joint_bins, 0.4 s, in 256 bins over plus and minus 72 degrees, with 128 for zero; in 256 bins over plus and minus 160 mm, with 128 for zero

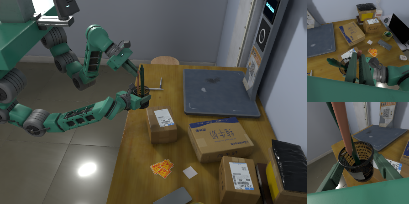R joints 3 -30 82 64 89 -92 151, 534 -60 239, 46 83 -31, 88 -48 0, 75. L joints -40 36 25 92 112 133 128, 529 -110 380, 73 -21 -65, -42 -89 -19, 8. Torso joints 132. Base. Camera 659 -985 963, -6 77 -64, 100 7 0

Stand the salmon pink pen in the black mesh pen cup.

128 128 128 128 128 128 128 170 129 122 127 133 131 125 130 0 128 128 128 128
